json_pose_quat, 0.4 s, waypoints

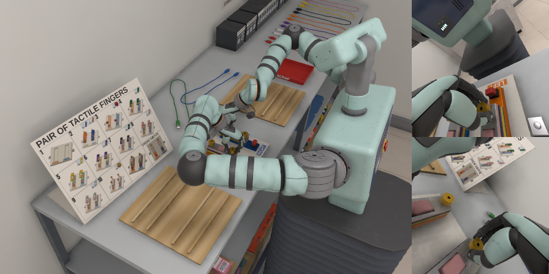R 471 -45 918, 0 0 -100, 96 27 1, 16, tips 12 25 104, 18 54 105, 3 53 104. L 389 57 918, 0 0 -100, 86 51 0, 15, tips 14 -26 104, 18 -53 105, 3 -55 105. Base. Camera 11 926 1847, 36 -64 -68, -87 -50 1
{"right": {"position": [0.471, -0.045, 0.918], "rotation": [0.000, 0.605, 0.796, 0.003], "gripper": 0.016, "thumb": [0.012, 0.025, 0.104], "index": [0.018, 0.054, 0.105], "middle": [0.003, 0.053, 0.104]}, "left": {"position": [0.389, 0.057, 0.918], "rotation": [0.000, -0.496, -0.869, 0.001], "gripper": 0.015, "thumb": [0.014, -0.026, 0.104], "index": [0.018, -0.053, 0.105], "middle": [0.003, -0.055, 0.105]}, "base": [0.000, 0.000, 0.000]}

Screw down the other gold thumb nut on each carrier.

{"right": {"position": [0.472, -0.046, 0.918], "rotation": [-0.001, 0.584, 0.811, -0.001], "gripper": 0.018, "thumb": [0.012, 0.024, 0.104], "index": [0.018, 0.055, 0.105], "middle": [0.003, 0.055, 0.104]}, "left": {"rotation": [0.002, -0.473, -0.881, 0.000], "gripper": 0.017, "thumb": [0.014, -0.025, 0.104], "index": [0.018, -0.054, 0.105], "middle": [0.003, -0.056, 0.105]}}
